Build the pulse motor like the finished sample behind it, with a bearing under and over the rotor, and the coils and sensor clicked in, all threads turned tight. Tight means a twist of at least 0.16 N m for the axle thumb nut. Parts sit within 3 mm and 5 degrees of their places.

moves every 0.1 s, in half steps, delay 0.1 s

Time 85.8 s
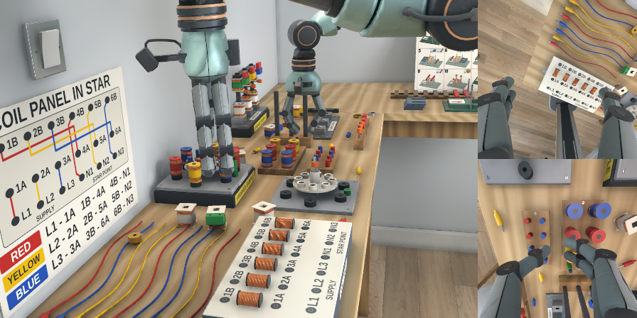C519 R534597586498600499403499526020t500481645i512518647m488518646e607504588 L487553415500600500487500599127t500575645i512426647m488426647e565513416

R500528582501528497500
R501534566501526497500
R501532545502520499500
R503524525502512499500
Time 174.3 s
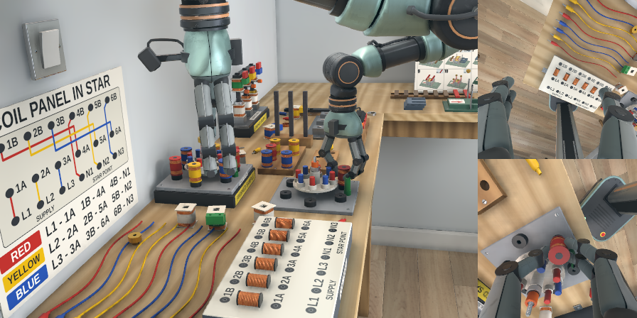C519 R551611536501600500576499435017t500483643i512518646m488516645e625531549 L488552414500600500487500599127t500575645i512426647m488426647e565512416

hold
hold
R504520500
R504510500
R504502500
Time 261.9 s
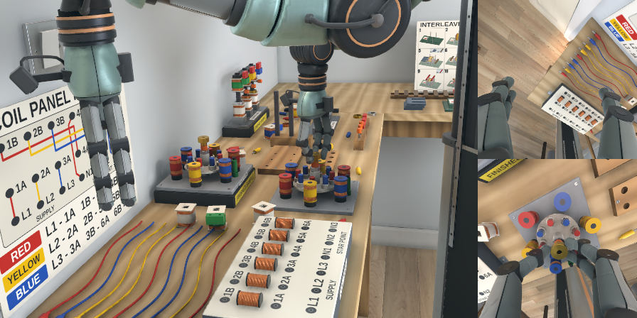C519 R534597531501600500557499582022t500481645i512520646m488520647e597508567 L458553394500600500466500594127t500575645i512426647m488426647e533512412

R504498500498396501500i500499500
R504498500498388501500t500499500i500499500
R504498500500388500500t500499500i500500501
R504498500500388500500t500499500i500501500
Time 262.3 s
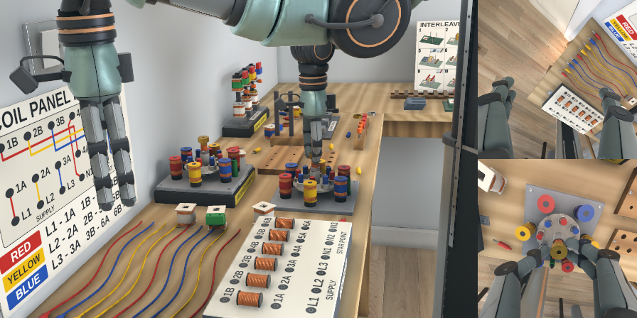C519 R535597531501600500491500600025t500479645i512520646m488521647e598507567 L458553394500600500466500594127t500575645i512426647m488426647e533512412

R504498500498386501500t500499500i500501500
R504500500497386499500
R503500501497388499500
R503498501498386501500
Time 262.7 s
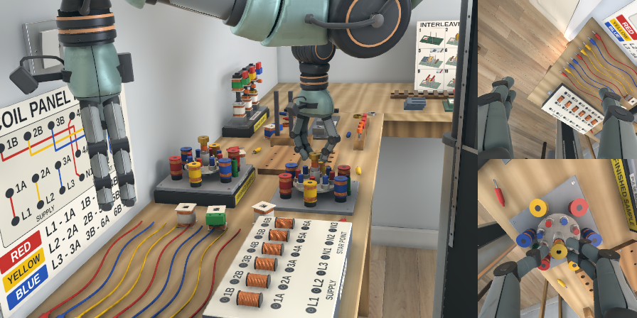C519 R535597531502600500421501561026t500478645i512521646m488521647e598507567 L458553394500600500466500594127t500575645i512426647m488426647e533512412

R503498503498386501500
R503498501498388501500
R503498501498386501500
R501498502498386501500
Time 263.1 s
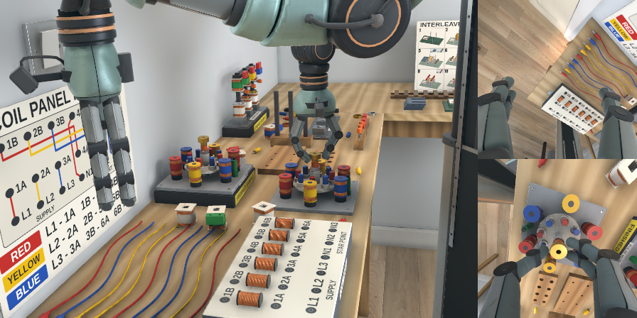C519 R535597531502600500401501483027t500478645i512521646m488521647e597506568 L458553394500600500466500594127t500575645i512426647m488426647e533512412

R501500502500388500500
R501500502500386500500
R500498500498388501500
R500498500498386501500
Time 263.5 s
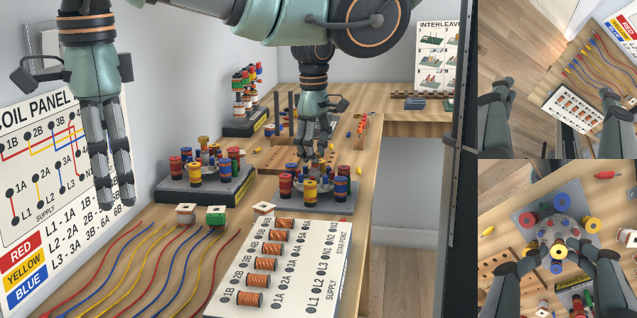C519 R535597532502600500446501416027t500478645i512521646m488521647e597506569 L458553394500600500466500594127t500575645i512426647m488426647e533512412

R500498500498386501500
R500498500498388501500
R499498498498386501500
R499500498500386500500
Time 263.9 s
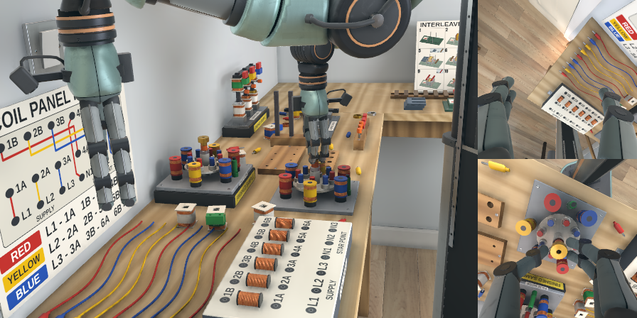C519 R535597532501600500526499403027t500478645i512521646m488521647e596506569 L458553394500600500466500594127t500575645i512426647m488426647e533512412

R501500497500386500500
R501498497498388501500
R501498497498390501500
R502498499498410501500
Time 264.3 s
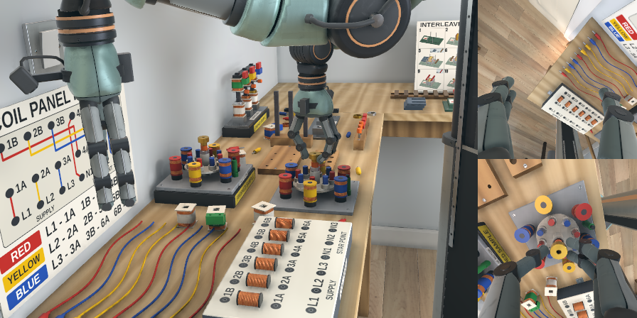C519 R534597532501600500588499453027t500478645i512521646m488521647e596507569 L458553394500600500466500594127t500575645i512426647m488426647e533512412

R502498499500438500500
R502498499500466500500
hold
R502500499500498500500
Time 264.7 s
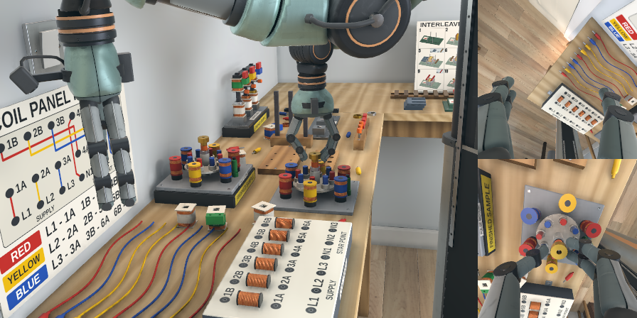C519 R534597531502600500600498501027t500478645i512521646m488521647e597507568 L458553394500600500466500594127t500575645i512426647m488426647e533512412

hold
R502498499
Rt500504500i500496500m500496500
R502498499500504500500t500505500m500495500
R502498499500510500500t500505500i500496500m500495500
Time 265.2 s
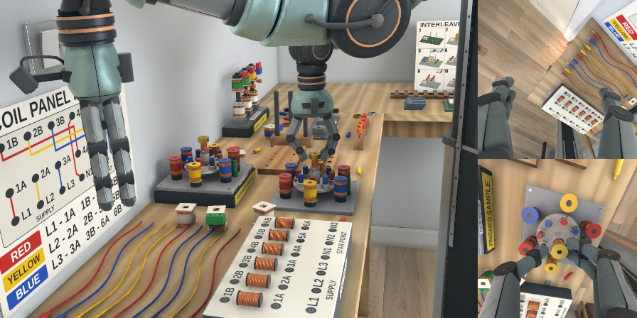C519 R534597531502600500600498502025t500478645i512521646m488521647e596507568 L458553394500600500466500594127t500575645i512426647m488426647e533512412

R502498499500524500500t500505500i500501500m500498500
R503498501501540502500t500507498i500495499m500494498
R503500501501566502500t500522489i500482493m500482492
R503500501502588499500t500533479i500471486m500471485
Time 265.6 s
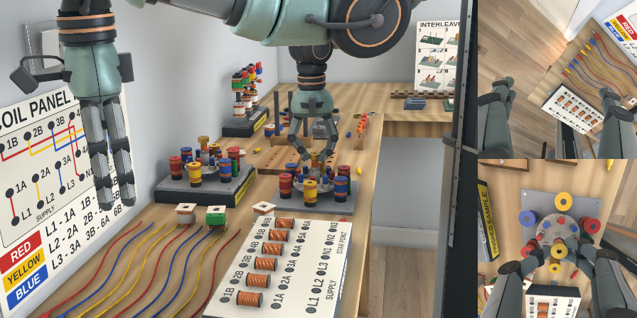C519 R534597531501600500599499484019t500483646i512519647m488518647e596507569 L458553394500600500466500594127t500575645i512426647m488426647e533512412

R503498501502600499500t500536476i500470485m500469484
R504498500502602499500t500536476i500470485m500469484
R504498500500600500500t500535477
R504496500501600502500
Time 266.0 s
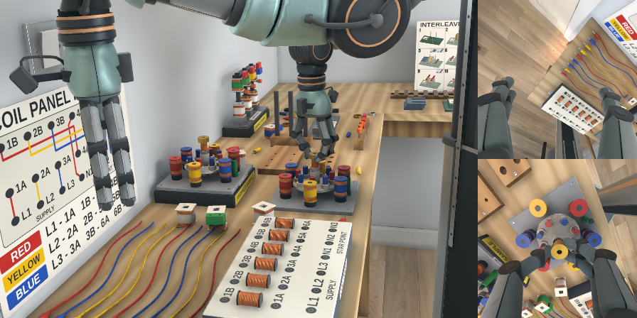C519 R534597532502600500566499425014t500485644i512517646m488516646e596507569 L458553394500600500466500594127t500575645i512426647m488426647e533512412

R506496500503600501500
R506498498502600499500
R504498499502602499500
R504496499502602499500
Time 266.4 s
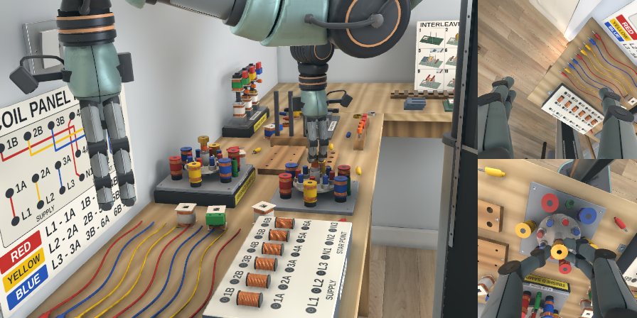C519 R535597532501600500499500400014t500485644i512516646m488516646e597506569 L458553394500600500466500594127t500575645i512426647m488426647e533512412

R505496496503602501500
R503498497503602501500
R503498497502602499500
R503496497502604499500
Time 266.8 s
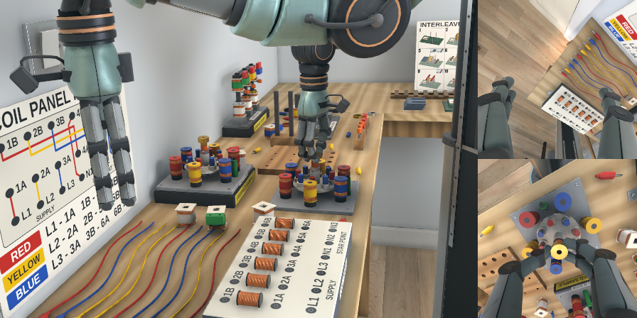C519 R535597532501600500432501427014t500485644i512516646m488516646e597506568 L458553394500600500466500594127t500575645i512426647m488426647e533512412

R503498497502604499500
R501498497502600499500
R501496497500586500500
R501498497501574502500
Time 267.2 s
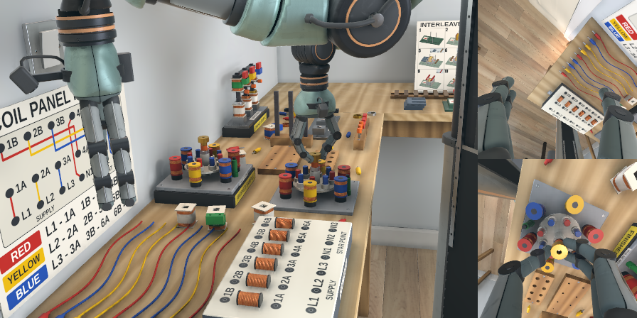C519 R536597532502600500400502494014t500485644i512516646m488516646e597507568 L458553394500600500466500594127t500575645i512426647m488426647e533512412

R501498497502570499500
R501496497502568499500
R499498498502562499500
R499498498500556500500
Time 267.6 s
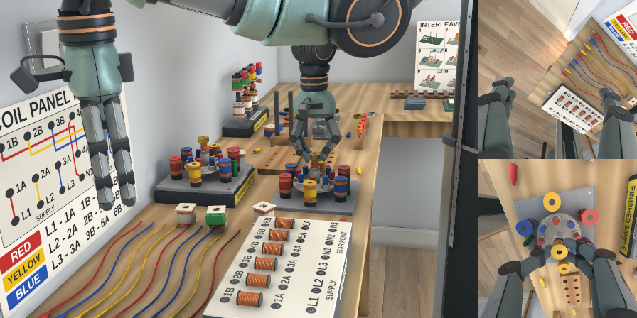C519 R536597531501600500410501544014t500485644i512516646m488516646e598507567 L458553394500600500466500594127t500575645i512426647m488426647e533512412

R499496498500544500500
R499496498500532500500
R499498498500518500500
hold
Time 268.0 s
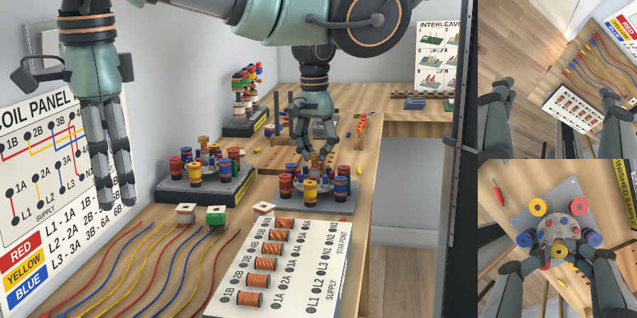C519 R536597531502600500430501571014t500485644i512516646m488515646e598507567 L458553394500600500466500594127t500575645i512426647m488426647e533512412

hold
R499496498500500504500t500528484i500477489m500478490
R500496500500500506500t500510496i500492497m500492497
Rt500499500i500501500m500501500
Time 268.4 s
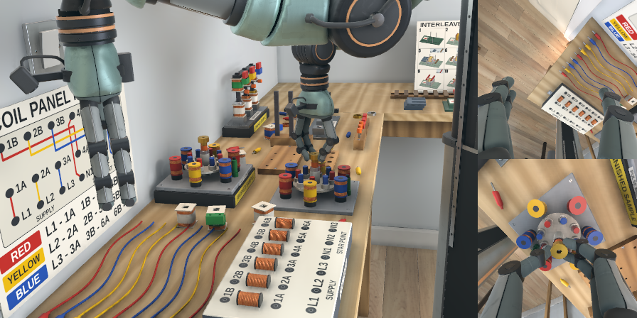C519 R536597531501600500432500573014t500485644i512516646m488515646e598507567 L458553394500600500466500594127t500575645i512426647m488426647e533512412

R499496498501500502500t500498500i500502500m500502500
R501492497t500498500i500503500m500503500
R501484497t500497500i500504500m500504500
R498468501t500487500i500512500m500513500
